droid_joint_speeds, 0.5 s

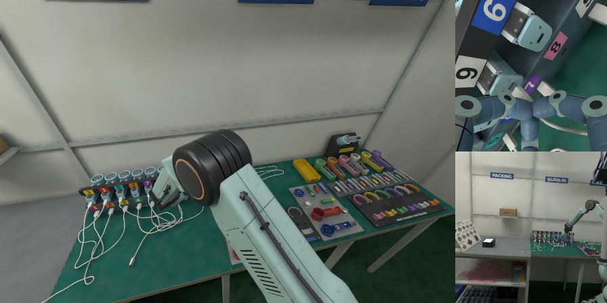R joints -19 39 97 -92 25 -64, 637 126 94, 64 -19 -74, -72 17 -67, 0, tips 0 -6 132, 7 5 133, -9 4 134. Torso joints 266. Base. Camera 50 169 731, 71 -38 -59, -47 -88 0

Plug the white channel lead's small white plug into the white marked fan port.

[0.02, 0.02, -0.04, 0.01, -0.02, -0.02, 1.00, 0.000, 0.005, 0.000, -0.004, -0.003, -0.004, 0.005, -0.003, -0.003, 0.000, 0.000, 0.000, 0.000]
